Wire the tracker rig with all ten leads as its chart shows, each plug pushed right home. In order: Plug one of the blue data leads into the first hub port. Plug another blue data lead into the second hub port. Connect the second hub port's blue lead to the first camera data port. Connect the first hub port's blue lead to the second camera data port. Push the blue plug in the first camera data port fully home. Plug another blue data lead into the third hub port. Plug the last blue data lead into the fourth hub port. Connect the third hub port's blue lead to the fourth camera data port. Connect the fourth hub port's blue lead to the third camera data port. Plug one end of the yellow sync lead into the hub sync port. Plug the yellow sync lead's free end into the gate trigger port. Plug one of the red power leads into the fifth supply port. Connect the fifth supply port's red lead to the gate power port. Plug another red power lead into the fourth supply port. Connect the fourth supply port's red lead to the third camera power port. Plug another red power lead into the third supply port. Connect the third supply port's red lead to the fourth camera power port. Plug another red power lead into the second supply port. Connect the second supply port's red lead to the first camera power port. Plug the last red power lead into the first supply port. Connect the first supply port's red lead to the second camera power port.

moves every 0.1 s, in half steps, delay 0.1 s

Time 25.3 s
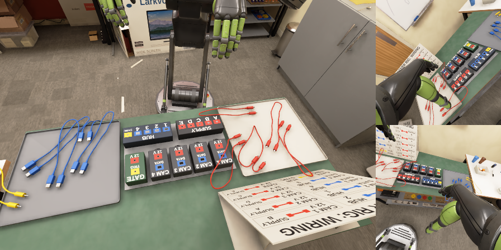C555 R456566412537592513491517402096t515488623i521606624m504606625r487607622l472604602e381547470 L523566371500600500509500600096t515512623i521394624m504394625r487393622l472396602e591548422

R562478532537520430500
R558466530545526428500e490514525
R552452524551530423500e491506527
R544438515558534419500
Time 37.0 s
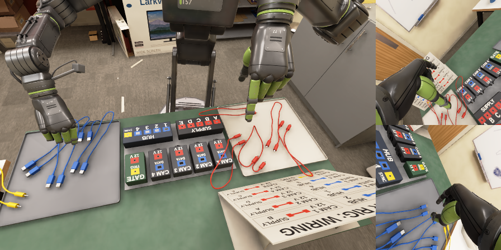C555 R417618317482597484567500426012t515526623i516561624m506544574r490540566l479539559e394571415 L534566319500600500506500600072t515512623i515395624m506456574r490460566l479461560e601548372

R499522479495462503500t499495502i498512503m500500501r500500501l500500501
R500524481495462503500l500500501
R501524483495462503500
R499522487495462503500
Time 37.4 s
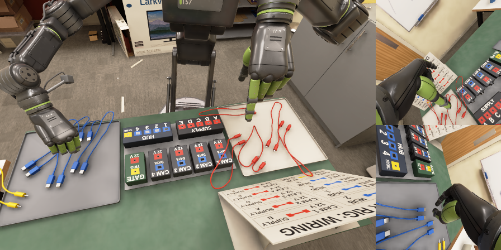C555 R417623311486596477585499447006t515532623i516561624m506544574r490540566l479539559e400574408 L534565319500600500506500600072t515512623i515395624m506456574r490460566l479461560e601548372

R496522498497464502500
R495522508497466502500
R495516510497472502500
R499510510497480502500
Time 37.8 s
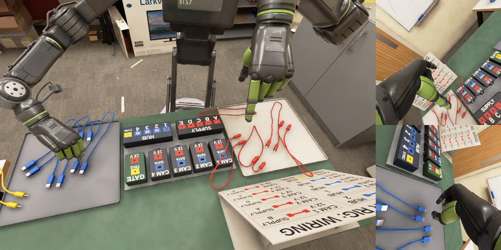C555 R417629309492595471596499472012t515527624i515566625m506544574r490540566l479539560e407575401 L534566319500600500506500600072t515512623i515395624m506456574r490460566l479461560e601548372

R500504507498490501500
hold
hold
hold
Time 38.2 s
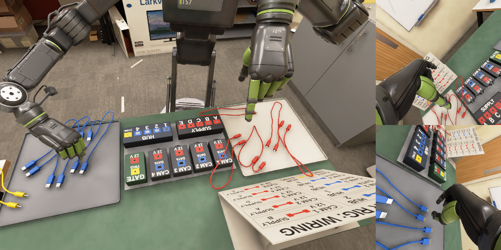C555 R416631310495595469598499481013t515527624i515566625m506544574r490540566l479539560e408575399 L534566319500600500506500600072t515512623i515395624m506456574r490460566l479461560e601548372

R502498503
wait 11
R503502505495498503500
R504510507488496503500
R505520511479494504500e481518533
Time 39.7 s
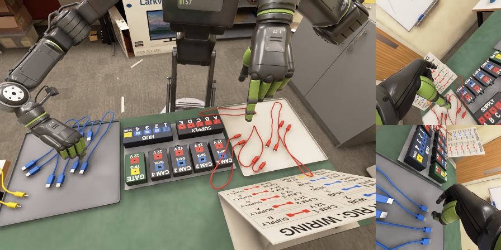C555 R416632311494594465599500483013t515527624i515566625m506544574r490540566l479539560e407577401 L534566319500600500506500600072t515512623i515395624m506456574r490460566l479461560e601548372

R505528516473492505500
R506532517468490506500
R507534515465490505500
R507534515467490504500
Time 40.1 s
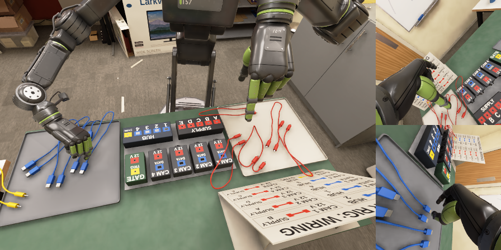C555 R417638313494585447599500489013t515527624i515566625m506544574r490540566l479539560e403581409 L534565319500600500506500600072t515512623i515395624m506456574r490460566l479461560e601548372

R506532513472492503500
R502530511480494503500
R503526508488496500500
R501518502
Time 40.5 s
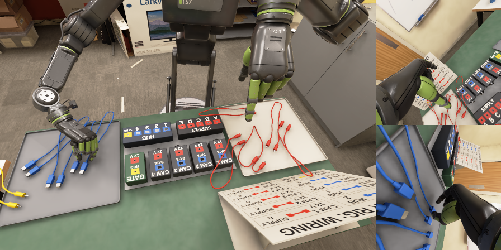C555 R418645314496574433600500494013t515527624i515566625m506544574r490540566l479539560e403588417 L534566319500600500506500600072t515512623i515395624m506456574r490460566l479461560e601548372

R499510498
R497504492
R499500487
R500498486
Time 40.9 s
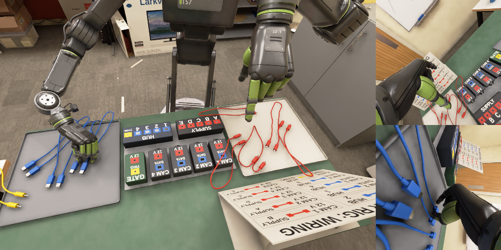C555 R417648312497573432600500495012t515527624i515566625m506544574r490540566l479539560e406590415 L534566319500600500506500600072t515512623i515395624m506456574r490460566l479461560e601548372

R500500488
R502502492
R501502497
hold
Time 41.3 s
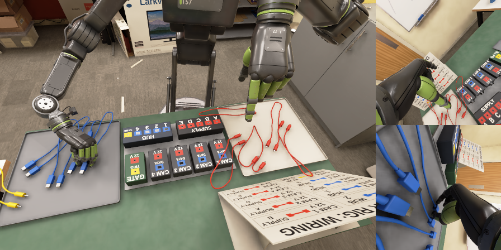C555 R417649310497573432600500495012t515528624i515566625m506544574r490540566l479539560e408590412 L534566319500600500506500600072t515512623i515395624m506456574r490460566l479461560e601548372

hold
Rt501499501
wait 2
R501500502
R501502502
R503504501t501498500
hold
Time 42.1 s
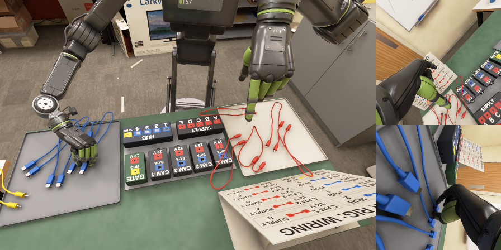C555 R417649310496573432600500495012t514528624i515566625m506544574r490540566l479539560e408590412 L534565319500600500506500600072t515512623i515395624m506456574r490460566l479461560e601548372

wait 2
Rt502498501
Rt501504500i500496500
hold
Rt501505500i501495500
Rt501505500i501494500
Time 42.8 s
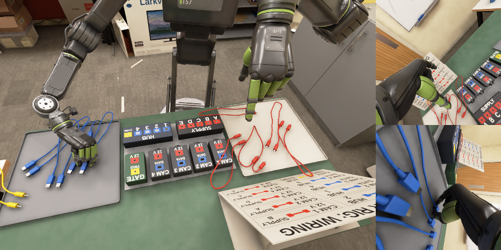C555 R417649310497573431600500495010t514530624i515565626m506544574r490540566l479539560e408590411 L534565319500600500506500600072t515512623i515395624m506456574r490460566l479461560e601548372

Rt501505500i501494500
Rt501505500i501493500
Rt501505500i501492500
R498504501t501504499i501493498
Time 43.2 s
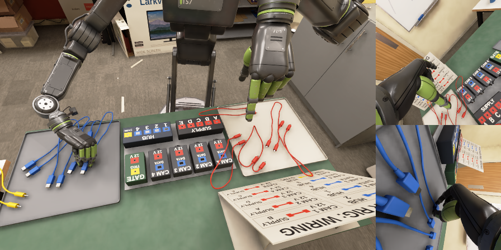C555 R417649310497573431600499495005t515533625i515562627m506544574r490540566l479539560e408590411 L534565319500600500506500600072t515512623i515395624m506456574r490460566l479461560e601548372

Rt502516494i503482493m500500498r500500498l500501498
Rt503527488i505471486m500500497r500500497l501500497
Rt504530486i507467483l501501497
R498502504i507467484m500500497r500500497l501501497
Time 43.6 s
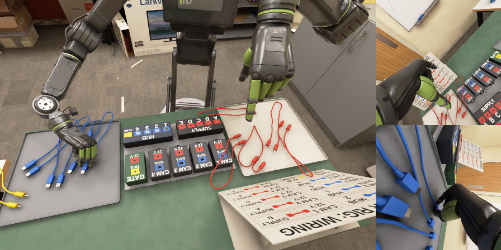C555 R417649310497573431600499495001t515536624i516561626m506544572r490540564l479539557e408590411 L534566319500600500506500600072t515512623i515395624m506456574r490460566l479461560e601548372

R498496504m500500497r500500497
R498486504m500500497l500500498
R501476502t503526489i506470486m500500497r500500497l500500498
R503466501t502518493i504477491m500500497l500500498
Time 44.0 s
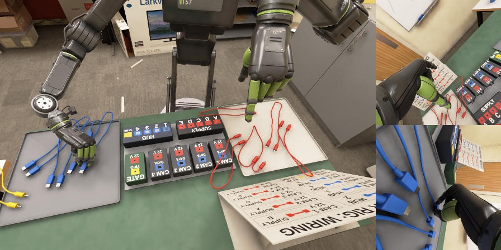C555 R417647310497573432600500495001t515536624i515560626m506544569r490540561l479540555e408590412 L534566319500600500506500600072t515512623i515395624m506456574r490460566l479461560e601548372

R501464502t502513496i503483494m500500497r500501497l500501498
R502470503m500500497l500501498
R502480503m500500497r500501498
R503490501l500501498
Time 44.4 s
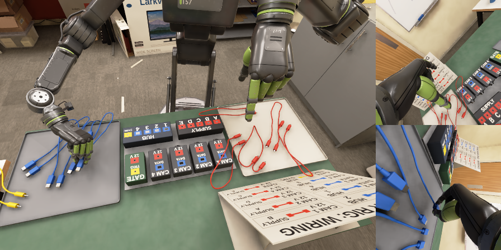C555 R417641310496573432600500495003t515534624i516560626m507544564r491541557l478541552e404588414 L534565319500600500506500600072t515512623i515395624m506456574r490460566l479461560e601548372

hold
Rm500501499r499501499
hold
hold
Rt502515495r500502499
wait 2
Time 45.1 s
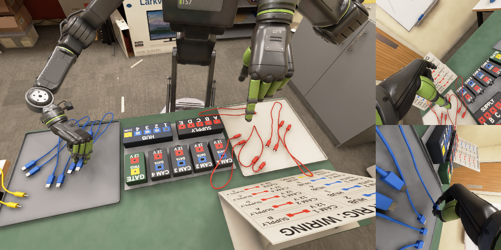C555 R417641310496573432600500495003t515534624i516560626m507545563r490543555l478542550e405588414 L534566319500600500506500600072t515512623i515395624m506456574r490460566l479461560e601548372

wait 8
R514486508503502501500 L498504504499506498500t500498501i500504501
R530472514504506500500e478486521 L493512504496512498500t500488502i500517499
R548456524504510500500 L489520505492522495500t500488501i500517497
R568444533506514499500 L483528503490528495500t500487501i500514492
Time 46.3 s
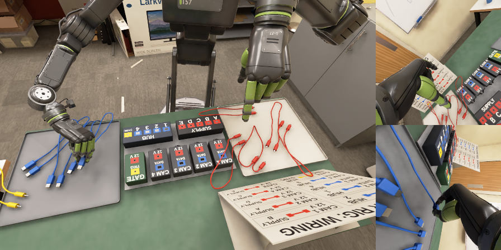C555 R421637312494575434600500491003t515534624i516560626m507545563r490543555l478542550e400585418 L533568319502600498513502599060t515507624i515407625m506456574r490460566l479461560e601550372

R578436539508516497500 L480532505490532495500i501513484
R581438539510516496500 L480534505490534495500i501511487
R585452539511516495500 L480534503488534496500t500500497i501510491
R589468541511518495500 L480534503486534497500t500496493i501509498
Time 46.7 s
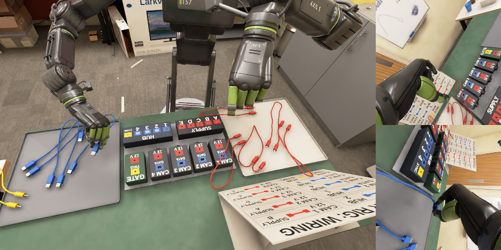C555 R435626319488578438598500481003t515534624i516560626m507545563r490543555l478542550e394579423 L528574319505599491534507594041t515496625i516423610m506456574r490460566l479461560e603554373

R596482544511520495500 L482532504485530498500t500490486i500505500
R597492546511520495500 L484528508482526497500t500488483i500505500
R598498548513520494500 L485524507475520494500t500490488i500503500
R594498545513520494500t503518494i503481493 L487522506471514495500t501491494
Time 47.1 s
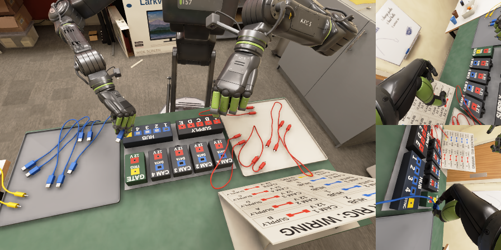C555 R454622329482583447595499468003t515534624i516560626m507545563r490543555l478542550e395580421 L524581319504597478555516582028t516486612i517430608m506457574r490460566l479461560e605559375

R579496536511524495500t503521492i504478491 L488522507467512497500t501491498
R559496527512526493500t503524490i504475489 L490522506467512497500t501496499
R538496516514528492500t503522491i503477490 L490522506466514495500e514524515
R519498507515530491500t503514495i498484494 L488522507466514495500t501498500
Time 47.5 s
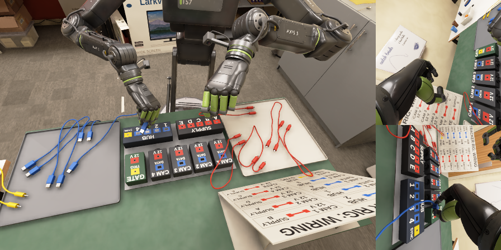C555 R472622338478589460586498449002t513536624i520559626m507545563r490543555l478542550e405590416 L521587319504588453565534568017t517476606i517433608m506457574r490460566l479461560e608567378

R511496503514532489500t506514496i497484494 L488522507467516497500t500499500i500502499
R508498502512532488500t508513496 L489522505469516496500t501492498i502509496m500500498r500500498l500499498
R508498502512530488500t507515495i501484494 L489520505469518496500t500497499i501504499m500500499r500500499l500500499
R507496503510530486500 L490522506469518496500t500499500i499498501m500500501r500500501l501500500
